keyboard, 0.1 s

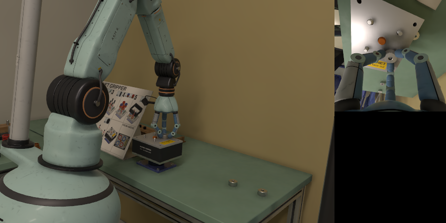R 7 349 1182, 1 100 0, 81 -1 58, 23, tips 0 -19 146, 17 9 146, -17 10 146. Base. Camera 472, 1 22 98, 100 -5 0

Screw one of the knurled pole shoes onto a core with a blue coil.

> e5 x15 index 1 1 1 middle -1 0 1
